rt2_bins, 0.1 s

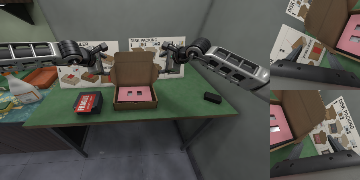R 611 -158 204, 70 36 -62, 70 -16 70, 83. L 601 136 204, 72 -31 -62, -69 -21 -70, 84. Base. Camera 123 -2 461, 74 -2 -68, -3 -100 0

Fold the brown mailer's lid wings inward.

0 125 134 128 121 123 140 61 126 122 128 136 125 116 60 128 128 128
